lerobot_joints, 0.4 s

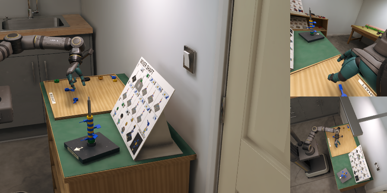R joints -59 80 -88 86 34 87 133, 481 -52 114, 27 -43 -86, -85 -53 0, 32, tips 13 9 105, 13 70 106, 5 37 62. Torso joints 506. Base. Camera 212 -1771 760, 30 87 -38, 94 -33 0
{"j1.pos": -59.0, "j2.pos": 80.1, "j3.pos": -87.8, "j4.pos": 86.0, "j5.pos": 33.6, "j6.pos": 87.0, "j7.pos": 133.2, "grip.pos": 40, "thumb_x.pos": 13.1, "thumb_y.pos": 8.6, "thumb_z.pos": 104.9, "index_x.pos": 13.3, "index_y.pos": 69.5, "index_z.pos": 105.8, "middle_x.pos": 4.9, "middle_y.pos": 37.0, "middle_z.pos": 62.3, "t1.pos": 506.2, "forward.pos": 0.0, "left.pos": 0.0, "turn_left.pos": 0.0}

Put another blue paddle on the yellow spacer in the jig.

{"j1.pos": -57.8, "j2.pos": 84.3, "j3.pos": -82.7, "j4.pos": 70.5, "j5.pos": 37.6, "j6.pos": 98.3, "j7.pos": 148.7, "grip.pos": 40, "thumb_x.pos": 13.2, "thumb_y.pos": 8.2, "thumb_z.pos": 104.9, "index_x.pos": 13.3, "index_y.pos": 69.5, "index_z.pos": 105.9, "middle_x.pos": 4.8, "middle_y.pos": 37.1, "middle_z.pos": 61.7, "t1.pos": 506.2, "forward.pos": 0.1, "left.pos": 0.1, "turn_left.pos": 0.0}
